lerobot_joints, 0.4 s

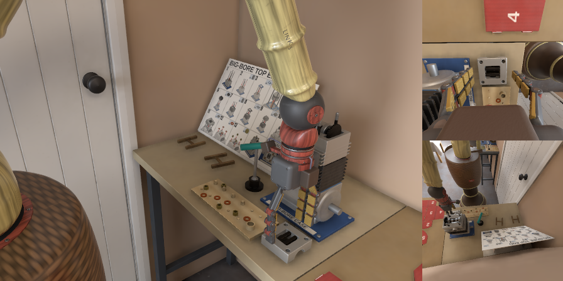R joints 29 38 20 97 -1 24 77, 528 -275 57, 0 -1 -100, -96 26 0, 97. Torso joints 265. Base. Camera -58 -507 562, 71 54 -44, 61 -79 0
{"j1.pos": 28.8, "j2.pos": 38.1, "j3.pos": 20.1, "j4.pos": 97.0, "j5.pos": -0.8, "j6.pos": 24.1, "j7.pos": 77.3, "grip.pos": 74, "t1.pos": 265.5, "forward.pos": 0.0, "left.pos": 0.0, "turn_left.pos": 0.0}

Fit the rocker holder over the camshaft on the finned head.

{"j1.pos": 28.8, "j2.pos": 38.8, "j3.pos": 19.0, "j4.pos": 97.4, "j5.pos": -0.8, "j6.pos": 24.2, "j7.pos": 77.4, "grip.pos": 74, "t1.pos": 265.5, "forward.pos": 0.0, "left.pos": 0.0, "turn_left.pos": 0.0}
